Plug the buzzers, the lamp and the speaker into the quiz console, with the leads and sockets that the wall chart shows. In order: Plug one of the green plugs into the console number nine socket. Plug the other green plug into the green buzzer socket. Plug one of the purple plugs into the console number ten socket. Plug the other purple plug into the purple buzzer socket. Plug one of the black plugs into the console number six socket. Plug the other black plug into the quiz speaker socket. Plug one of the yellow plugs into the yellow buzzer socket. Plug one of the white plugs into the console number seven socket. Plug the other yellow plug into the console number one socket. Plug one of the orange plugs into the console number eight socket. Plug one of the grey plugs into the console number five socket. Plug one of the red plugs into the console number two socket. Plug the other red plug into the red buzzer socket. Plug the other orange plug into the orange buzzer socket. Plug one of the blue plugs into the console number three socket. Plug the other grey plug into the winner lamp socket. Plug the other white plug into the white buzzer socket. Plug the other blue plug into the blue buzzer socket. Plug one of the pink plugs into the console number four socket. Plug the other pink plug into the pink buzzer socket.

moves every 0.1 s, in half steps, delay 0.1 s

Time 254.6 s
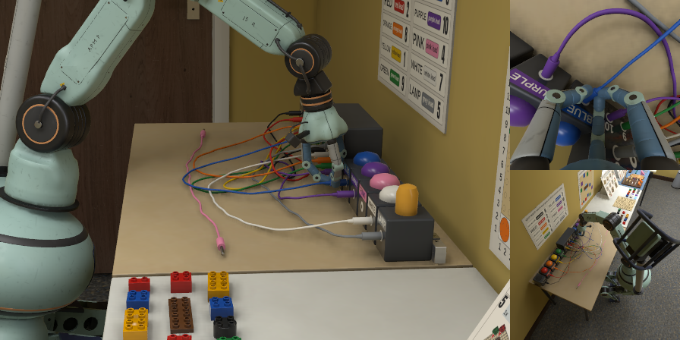C517 R545625650524597502472505596007t500488646i508509644m498510642e457527672

R500500500
R500500500
hold
hold
R501500501500500497500t500527483i474481477m521483480
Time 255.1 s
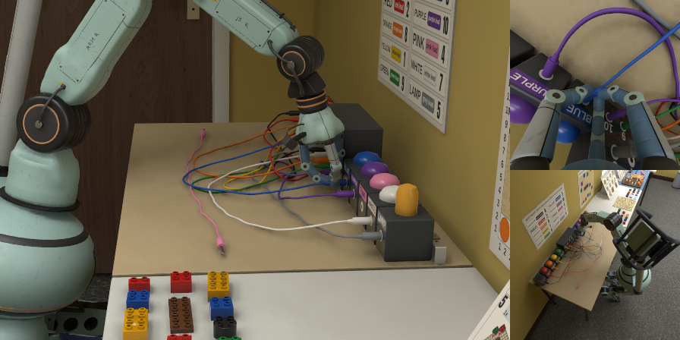C517 R545625650528596502472506596007t500488646i507509644m497509642e455525673

R499500501500500494500t500513492i487489490m508491492
R497500503502500493500t500496499i506499501m491502502
R496500501502500493500t500489500i513504503m485505504
R494500503500498492500t500489500i513504503m485505504
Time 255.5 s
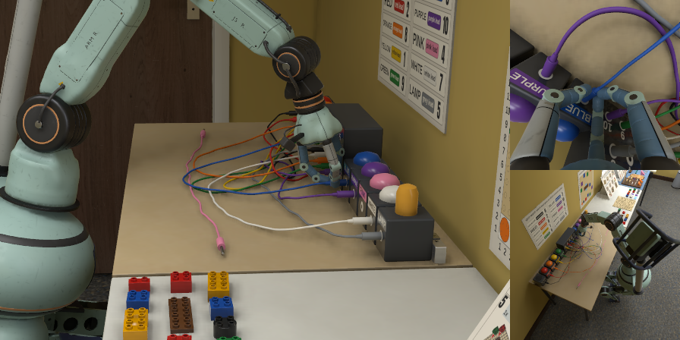C517 R545625650531595503473506596010t500484646i508509643m494509642e454524673

R494498503500498492500t500491501i513503503m488502503
R493486501500500494500t500497500i506501501
R490468501i502500501
R484446504t500502500i499500500
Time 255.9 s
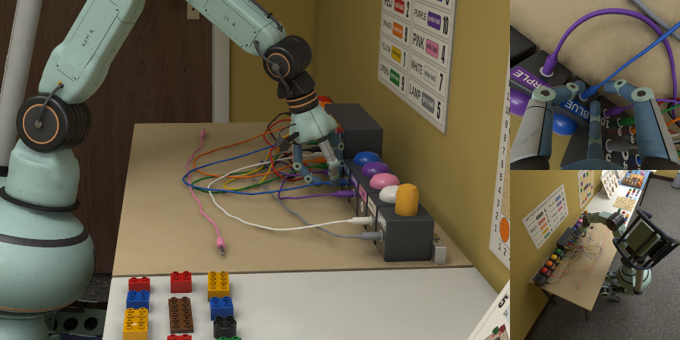C517 R543623651536593503472507596033t500475646i521512647m480512646e451522674

R476430509500498500500i499500500
R462430533497490503500
R455442557493482504500
R452464577490474507500
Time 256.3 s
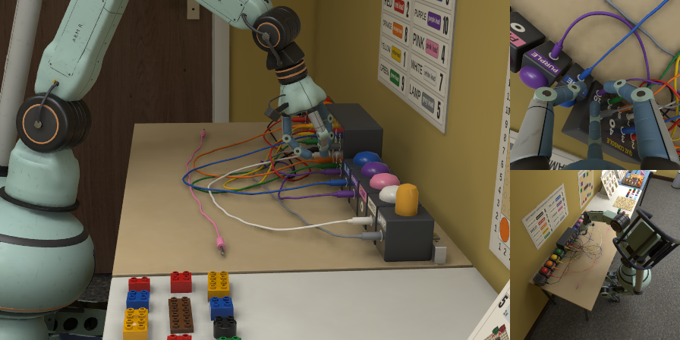C517 R538610654535593503469508595031t500477646i521512647m480512646e441518677

R449484588489470508500
R447496592489468508500
R448498591490468507500
R450500592491466508500
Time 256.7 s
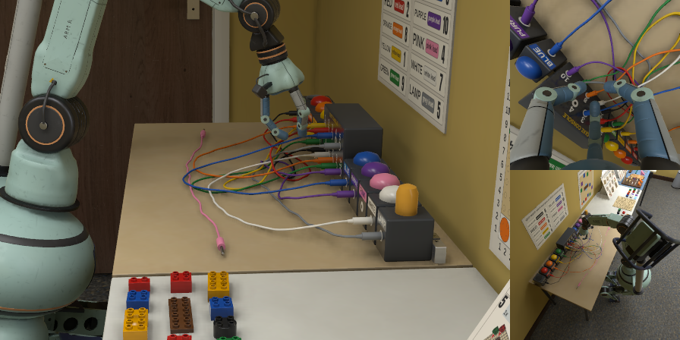C517 R526606674530595502447515584031t500477646i521512647m480512646e428514682

R450500592491468508500
R450500592493468507500
R450500592493468507500
R450502592493468510500
